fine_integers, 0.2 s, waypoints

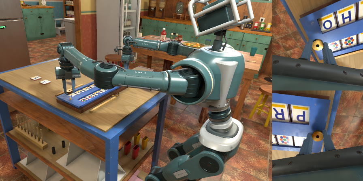R 602 -98 78, 1 0 -100, 38 -93 1, 27. L 588 375 99, -1 1 -100, -52 -85 0, 27. Base. Camera -190 925 557, 51 -74 -43, -81 -59 7
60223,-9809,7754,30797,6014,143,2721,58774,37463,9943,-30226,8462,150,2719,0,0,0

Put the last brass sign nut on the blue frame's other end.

60209,-9799,7784,30794,6013,148,1765,57986,37829,9443,-30197,8441,27,1813,-10,-20,2
